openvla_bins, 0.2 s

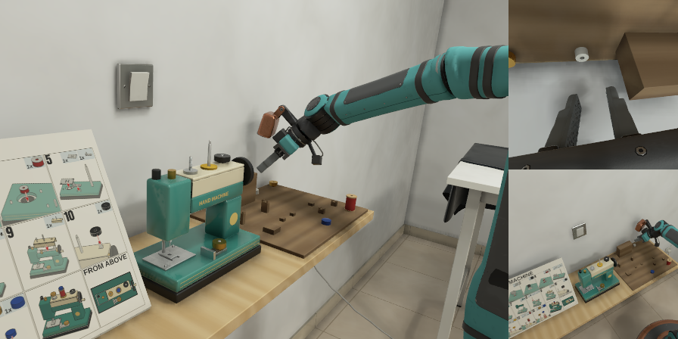R 27 -10 1206, -71 61 35, -26 23 -94, 31. Base. Camera 405, 7 -96 -27

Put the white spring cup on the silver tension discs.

123 140 135 128 127 129 71 128 128 128
